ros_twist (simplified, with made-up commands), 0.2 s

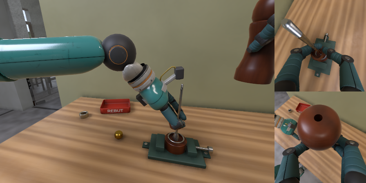R 516 -110 299, 48 46 -75, 70 -71 1, 37, tips 0 -27 145, 12 28 147, -12 27 146. L 516 24 108, 34 -57 -75, -93 -33 -17, 13, tips 0 13 142, 12 -3 140, -12 -31 148. Base. Head 20 19. Camera 196 32 293, 89 32 -33, 34 -94 0

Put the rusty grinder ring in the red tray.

right_twist: {linear: {x: 0.000, y: 0.000, z: 0.000}, angular: {x: 0.00, y: 0.00, z: 0.00}}
right_gripper: {position: 0.022}
right_thumb: {thumb_x: 0.000, thumb_y: 0.000, thumb_z: 0.000}
right_index: {index_x: 0.000, index_y: 0.000, index_z: 0.000}
right_middle: {middle_x: 0.000, middle_y: 0.000, middle_z: 0.000}
left_twist: {linear: {x: 0.002, y: 0.002, z: 0.197}, angular: {x: 0.00, y: 0.00, z: 0.00}}
left_gripper: {position: 0.000}
left_thumb: {thumb_x: 0.000, thumb_y: 0.041, thumb_z: 0.028}
left_index: {index_x: 0.000, index_y: -0.035, index_z: 0.012}
left_middle: {middle_x: 0.000, middle_y: -0.045, middle_z: 0.028}
cmd_vel: {linear: {x: 0.000, y: 0.000}, angular: {z: 0.00}}
head: {pan: 0.00, tilt: 0.00}
